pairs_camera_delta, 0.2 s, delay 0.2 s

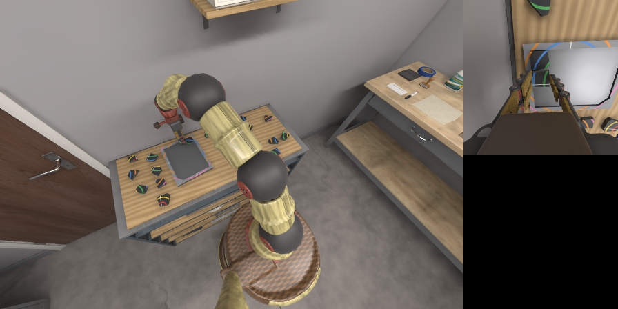R -290 -89 976, 1 51 86, 52 73 -44, 40. Base. Camera 869, 1 -51 -86

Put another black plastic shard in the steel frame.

position x=-7 y=+4 z=+4 rotation rx=+0.0 ry=-0.5 rz=+0.3 grip=-6 | base forward=+0 left=+0 turn_left=+0.0
